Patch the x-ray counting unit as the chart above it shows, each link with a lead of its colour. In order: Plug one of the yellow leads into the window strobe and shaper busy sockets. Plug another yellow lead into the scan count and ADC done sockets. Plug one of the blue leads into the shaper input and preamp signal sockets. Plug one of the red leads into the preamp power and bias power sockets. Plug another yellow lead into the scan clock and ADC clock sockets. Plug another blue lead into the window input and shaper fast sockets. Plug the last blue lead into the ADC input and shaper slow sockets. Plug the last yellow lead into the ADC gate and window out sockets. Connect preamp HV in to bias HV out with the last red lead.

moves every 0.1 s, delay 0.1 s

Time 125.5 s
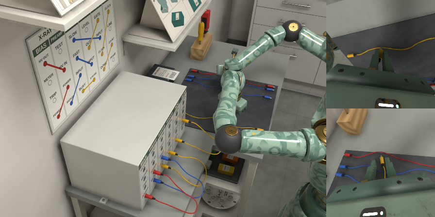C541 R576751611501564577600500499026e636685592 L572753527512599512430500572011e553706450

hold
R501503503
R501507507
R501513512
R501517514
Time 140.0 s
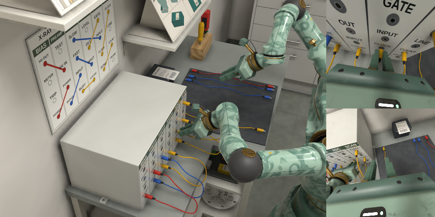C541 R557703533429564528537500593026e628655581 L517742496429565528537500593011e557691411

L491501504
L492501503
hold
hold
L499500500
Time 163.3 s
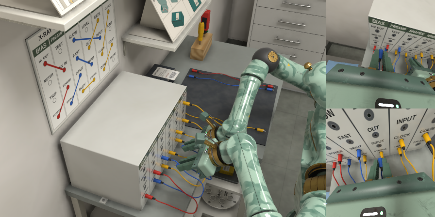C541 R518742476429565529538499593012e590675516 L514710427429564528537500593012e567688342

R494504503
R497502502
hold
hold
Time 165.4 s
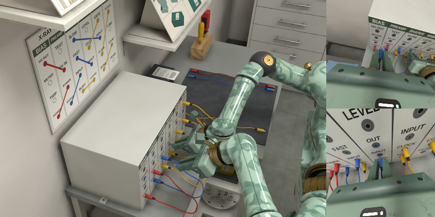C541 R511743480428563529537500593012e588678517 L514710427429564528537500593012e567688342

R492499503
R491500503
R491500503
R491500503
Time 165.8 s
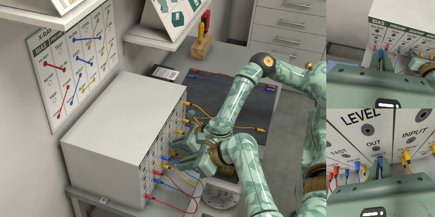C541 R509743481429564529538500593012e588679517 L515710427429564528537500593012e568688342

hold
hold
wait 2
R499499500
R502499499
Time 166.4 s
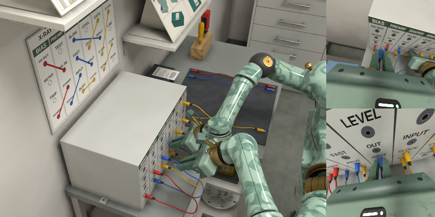C541 R508743481429564529538500593012e588679518 L514710427429564528537500593012e567688342

hold
hold
R502499498
hold
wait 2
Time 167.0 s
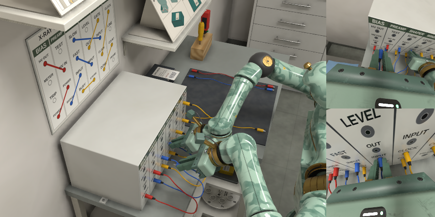C541 R508743481428563529538500593012e588679517 L514710427429564528537500593012e567688342

R502499499500500500514
hold
hold
hold
R503498499
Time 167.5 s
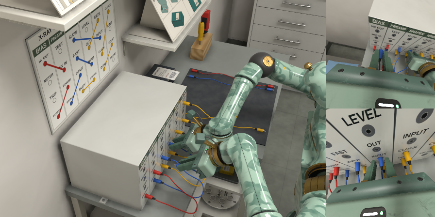C541 R509743481428563529538500593026e588679517 L514710427429564528537500593012e568688342

R506495498
R511490496
R517484494e506487501
R523479496e509482504 L501500503
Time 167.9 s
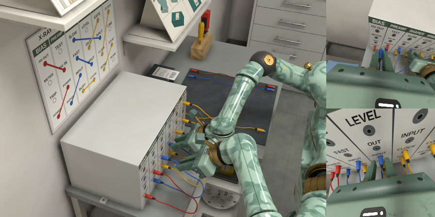C541 R512740479428563529538500593026e590675518 L514710427429564528537500593012e567688342

R528474501e514476510 L503503508
R531470510e518473518 L505507517
R533467519 L508511528
R534465527500500499500 L510515539
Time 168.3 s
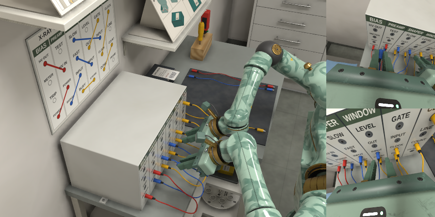C541 R523729481428563529537500593026e597664525 L515713432429564528537500593012e563685347

R535465532 L513519546
R533466531 L511521546
R530469529500500499500 L506521542501501500500
R524475523 L498520534
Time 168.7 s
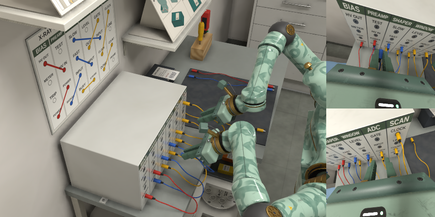C541 R537715493428564528537501593026e610654539 L519721450429564528537501593012e553678365

R516483516 L490519525
R509491508 L484518515
R504496503 L482516509
L484511505
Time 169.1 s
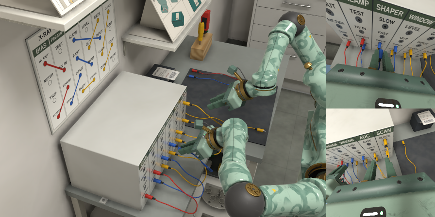C541 R543709499429564528537500593026e616652544 L514729459429564529537500593012e547681374

L489507503
L494504502
hold
hold
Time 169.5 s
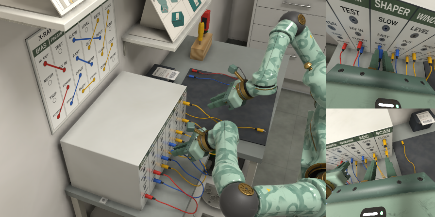C541 R543709499429564528537500593026e616652544 L510732461429564529537500593012e546683375

hold
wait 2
L498498500
L494498500
L490498502
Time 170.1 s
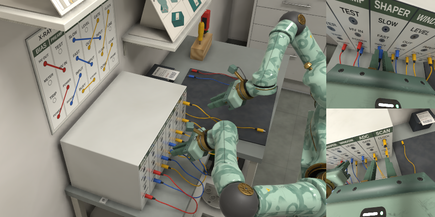C541 R543709499429564528537500593026e616652544 L510731461429564529537500593012e546683375

L488498503
L489498504500501501500
L490499503
L491499503
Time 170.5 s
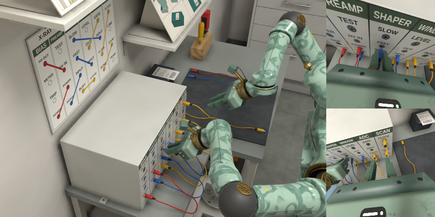C541 R543709499429564528537500593026e616652544 L504731463429564529538500592012e545684376

L491500503
L491500503
L491500503
hold
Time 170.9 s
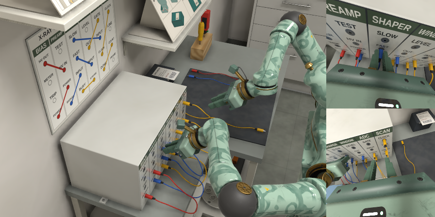C541 R544709499429564528537500593026e616652544 L503731463430565529538500592012e545684376

L494500502500499501500
L495500501
hold
hold
L499500500
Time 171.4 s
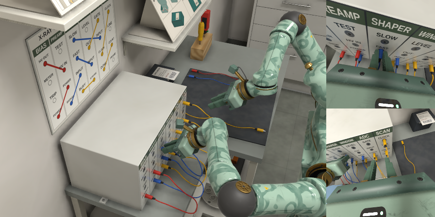C541 R543709499429564528537500593026e616652544 L502731463429565529538500593012e545684377

L501499499
L502499498
hold
L502499499
hold
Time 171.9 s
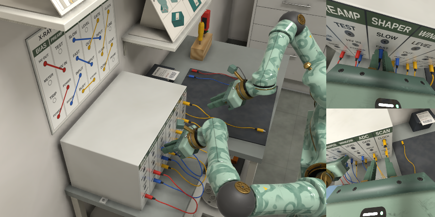C541 R543709499429564528537500593026e616652544 L502731463429564529538500593012e545684377

hold
L502499499500500500514
hold
hold
hold
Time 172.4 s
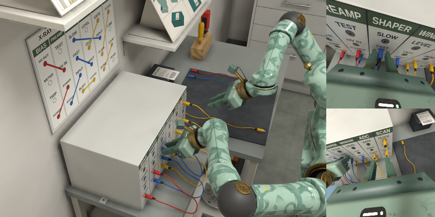C541 R543709499429564528537500593026e616652544 L503731463429564529538500593026e545684377

R501500503 L502498499
R504500507 L504496498
R508499515 L509492497
R511499525 L514488495
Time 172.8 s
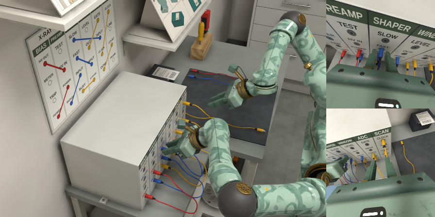C541 R544709501429564528537500593026e617652545 L504730463429564529538500593026e545683376

R514500535 L518483494
R517500541e525512539 L522479492
R518499541e525518540 L527476493
R517500538e526517535 L530474495
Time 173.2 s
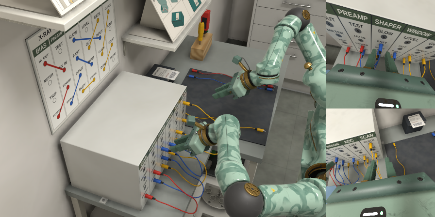C541 R550709516429564528537500593026e625655557 L512723460429564529538500593026e548679373

R513500530 L530474497
R509500521 L529474498500499499500
R505500511 L524479499
R502499504 L516486499
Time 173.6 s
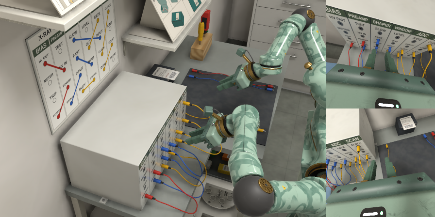C541 R555710527429564528537500593026e635661569 L525711459429564529537500593026e553671372

L509493500
L504497500
hold
hold
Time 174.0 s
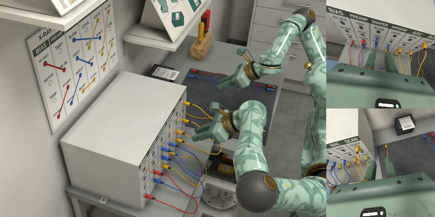C541 R555709528429564528537500593026e636661569 L527710459429564529537500593026e554669372

hold
B500498499
B501490497
R501500501 B502479493
B503469489
